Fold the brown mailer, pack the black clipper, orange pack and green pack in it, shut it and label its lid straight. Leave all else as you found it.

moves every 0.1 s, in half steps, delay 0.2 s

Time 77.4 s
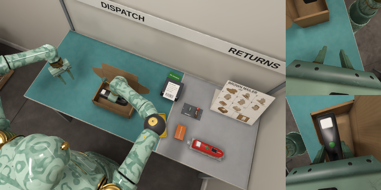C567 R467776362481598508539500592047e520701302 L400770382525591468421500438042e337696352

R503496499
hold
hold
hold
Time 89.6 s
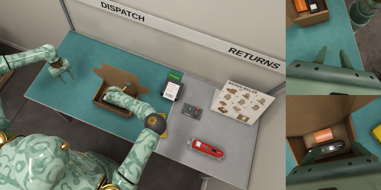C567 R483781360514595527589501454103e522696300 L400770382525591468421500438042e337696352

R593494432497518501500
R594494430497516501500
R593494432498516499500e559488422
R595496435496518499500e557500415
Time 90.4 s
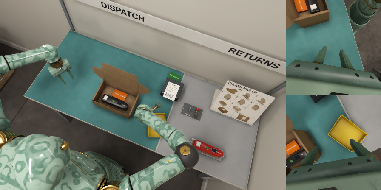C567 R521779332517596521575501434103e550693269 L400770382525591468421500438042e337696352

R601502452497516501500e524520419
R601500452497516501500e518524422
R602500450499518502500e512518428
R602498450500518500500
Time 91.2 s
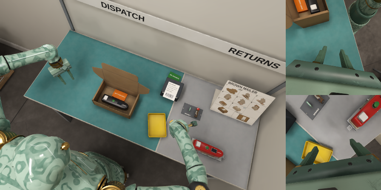C567 R564779311520597514556501417103e558699236 L400770382525591468421500438042e337696352

R601500452498516499500
R602500450498516499500
R600500450497516501500
R599498451499518502500e500500504
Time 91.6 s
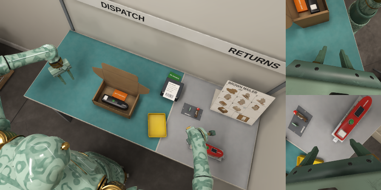C567 R586779301520597511546501411103e558701229 L400770382525591468421500438042e337696352

R601500452500518500500e502500518
R593500456498516499500e501502526
R558500470498510499500
R521498489
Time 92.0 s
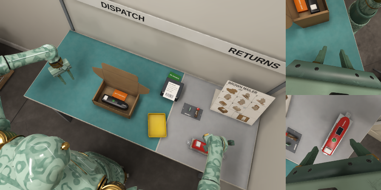C567 R607779291519598508534501406103e558701230 L400770382525591468421500438042e337696352

R502498501
hold
hold
B500498506
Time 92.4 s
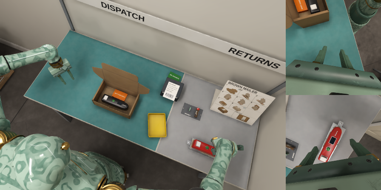C567 R615779287519598506530500405103e558702232 L400770382525591468421500438042e337696352

B500494516
B500489528
B500484539
B500481550
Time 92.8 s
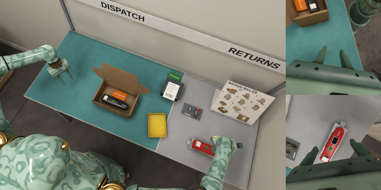C567 R614779290520598507532500405103e560702235 L398770381526591469422500437042e336696350

B501477559
B501475567
B501472573
B501471577
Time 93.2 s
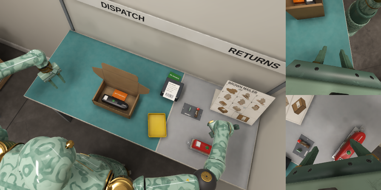C567 R613779314518598509545500411103e567702252 L386770374530591472432500427042e329696335

B502469580
B502469580
B501469579
B501471576
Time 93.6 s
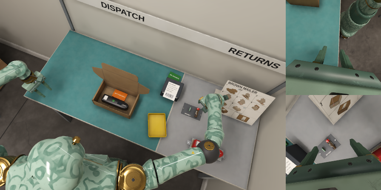C567 R605779352516598513564500423103e573702281 L370770360535591480450500413042e323696309

B501473572
B501475565
B501478557
B501482548
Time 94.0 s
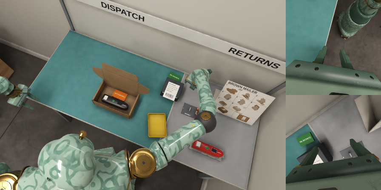C567 R588779387513598516579500439103e573702310 L357770342539591488470500404042e323696282

B500486537
B500490526
B500494514
hold
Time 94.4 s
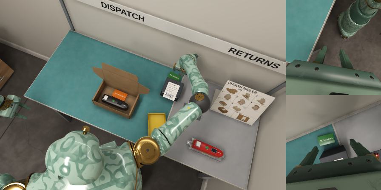C567 R573780408510598518587500451103e569702329 L351770330540591494485500401042e326696265

hold
hold
hold
hold
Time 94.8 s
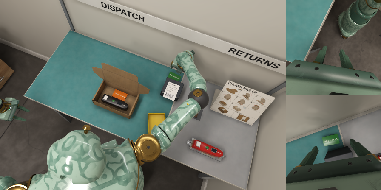C567 R570780411510598518588500453103e569702333 L351770328540591495487500401042e327696263

R485528499
R472556500500502500500
R472572500
R483568500500502500500
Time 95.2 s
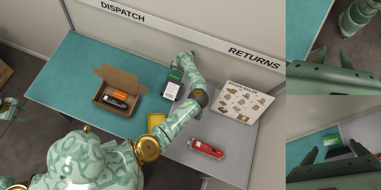C567 R569781411510598518588500453103e568702333 L351770328540591495487500401042e327696263

R494542498
R499514497
hold
hold
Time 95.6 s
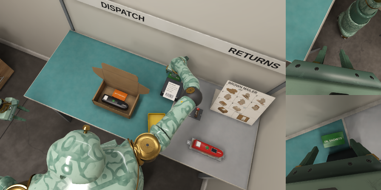C567 R565795411510598518588500452103e563707337 L351770328540591495487500401042e327696263

R502520505
R504540512502500501496
R506550513
R505542508
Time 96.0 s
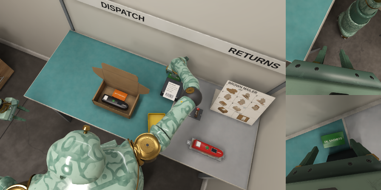C567 R565796411510598518588500452103e563708338 L350770328540591495487500401042e327696263

R503524503
R502508501
hold
R500500500500500500494
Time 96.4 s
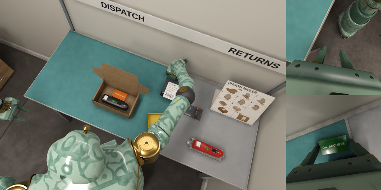C567 R566805413510598518588500452099e558714341 L351770328540591495487500401042e327696263

hold
R500500500500500500494
hold
R500500500500500500494
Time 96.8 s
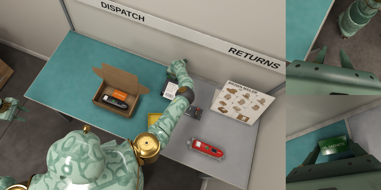C567 R566805413510598518588500452093e557714341 L350770328540591495487500401042e327696263

hold
R500500500500500500494
hold
R500500500500500500494
hold
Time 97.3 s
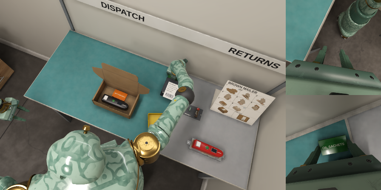C567 R566805413510598518588500452084e557715341 L350770328540591495487500401042e327696263

hold
R500464500
R500426500
R501408498e533446480
R503412497e527450480
R515420488500498500500e534462472
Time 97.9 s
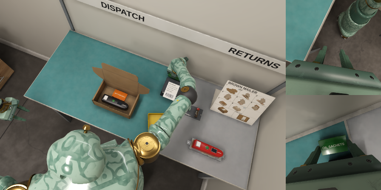C567 R566798414510598518588500452083e560710339 L351770328540591495487500401042e327696263

R527434480
R523462485
R508486495
hold
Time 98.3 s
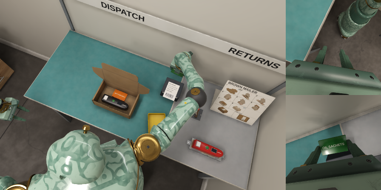C567 R569781411510598519588500453083e568702333 L350770328540591495487500401042e327696263

hold
R501500498500498500500
B500502494
B500506484
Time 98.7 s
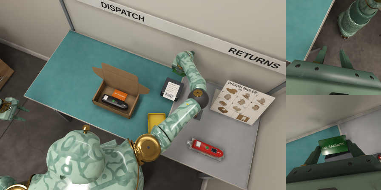C567 R570779411510598518588500453083e569701333 L350770328540591495487500401042e327696263

R500498500 B501511472
B501515461
B501518450
B502522441
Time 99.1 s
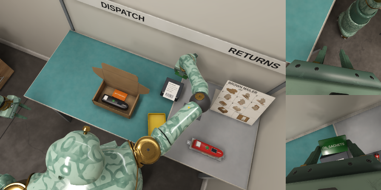C567 R575780405511598518587500450083e570702327 L352770332540591493483500401042e326696268

B502525434
B503527428
B503528423
B503530420
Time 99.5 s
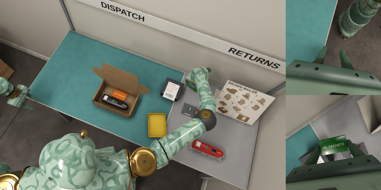C567 R592780382513598516577500436083e574702305 L360770346538591487467500406042e323696287

B503530419
B503530420
B503529422
B503527427
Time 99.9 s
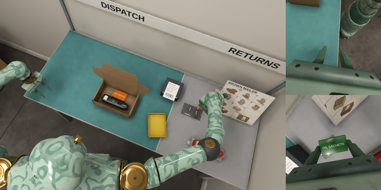C567 R608779345517598513560500420083e573702275 L374770364534591478446500416042e325696315

B502524433
B502522441
B501519450
B501515460
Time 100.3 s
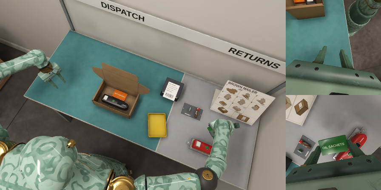C567 R615779308519598509542500409083e566702247 L391770377529591471429500430042e332696340

B501511470
B501507482
hold
hold
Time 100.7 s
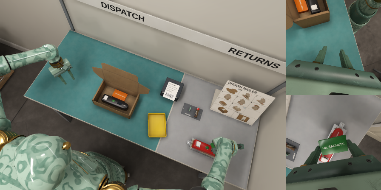C567 R616779286520598506530500405083e559702232 L401770382525591468421500439042e339696353

hold
hold
hold
R456496520500494500500
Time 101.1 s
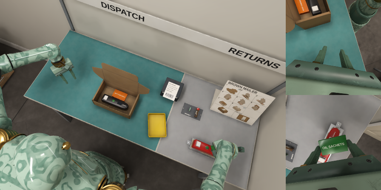C567 R616779285520598506529500404083e559702231 L402770383524591468420500440042e339696354

R414494541500486500500
R396492549500482500500
R395492548499482502500
R394494550501484503500
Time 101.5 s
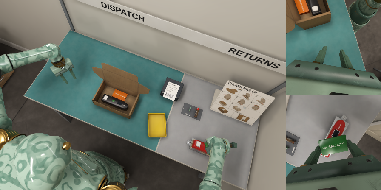C567 R605779290520598507535500406083e558701228 L402770383524591468420500440042e339696354

R394494550501484503500
R395494548500482500500e502488524
R396494549500482500500
R396494551499482502500
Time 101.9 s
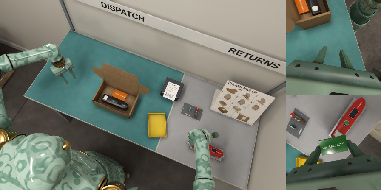C567 R583778300519598510546500411083e558700228 L402770383524591468420500440042e339696354

R395494548499482502500
R395494548501484503500
R396494549501484503500e496486558
R396494549500482500500e492484567
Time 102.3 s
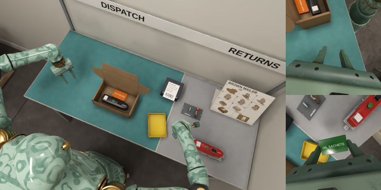C567 R561776311518598512557499418083e559698236 L402770383524591468420500440042e340696354

R396492549500482500500e487486574
R396494549499484502500e482488578
R396494549499484502500e476490583
R398494552502482501500e471492583
